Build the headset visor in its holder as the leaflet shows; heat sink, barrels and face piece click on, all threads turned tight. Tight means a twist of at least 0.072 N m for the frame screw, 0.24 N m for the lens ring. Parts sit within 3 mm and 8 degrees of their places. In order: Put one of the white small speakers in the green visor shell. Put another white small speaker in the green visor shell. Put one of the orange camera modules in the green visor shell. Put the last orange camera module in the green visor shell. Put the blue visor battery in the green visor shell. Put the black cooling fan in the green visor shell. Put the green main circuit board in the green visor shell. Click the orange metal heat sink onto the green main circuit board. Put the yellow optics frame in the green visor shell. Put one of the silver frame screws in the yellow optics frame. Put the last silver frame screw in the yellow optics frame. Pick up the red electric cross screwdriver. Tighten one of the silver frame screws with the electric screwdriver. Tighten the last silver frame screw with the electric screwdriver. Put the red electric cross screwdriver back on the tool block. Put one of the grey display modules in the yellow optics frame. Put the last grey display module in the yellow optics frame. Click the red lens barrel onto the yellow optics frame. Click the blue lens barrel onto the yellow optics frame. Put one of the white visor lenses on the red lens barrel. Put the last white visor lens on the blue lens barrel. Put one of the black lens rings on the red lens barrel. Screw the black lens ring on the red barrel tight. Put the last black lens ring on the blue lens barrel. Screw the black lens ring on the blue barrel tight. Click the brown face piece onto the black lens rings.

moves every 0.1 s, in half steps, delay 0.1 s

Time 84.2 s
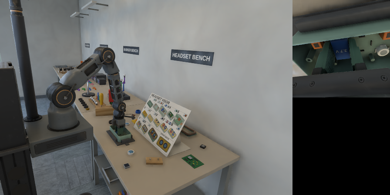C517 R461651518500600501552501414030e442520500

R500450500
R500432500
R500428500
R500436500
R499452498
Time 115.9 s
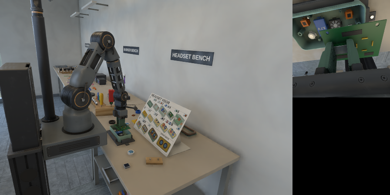C517 R463631511501600500552500415023e444503488

R486556540
R495554518
R499544507
R501526502
hold
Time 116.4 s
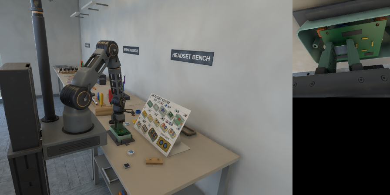C517 R460644518500600501552501414023e448512499

hold
hold
R497504499504500498500
R497510499505498496500
R500514500
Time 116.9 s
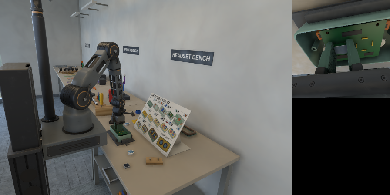C517 R460646518502600503552501415023e448513500

R500514500
hold
hold
R499502498499500503510
R500500500499500503503
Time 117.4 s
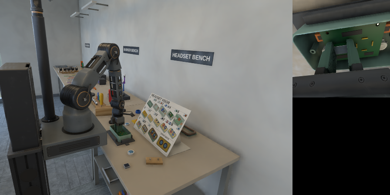C517 R460647518502600504553502415023e449514500

hold
R500500500
hold
hold
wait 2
R500478500
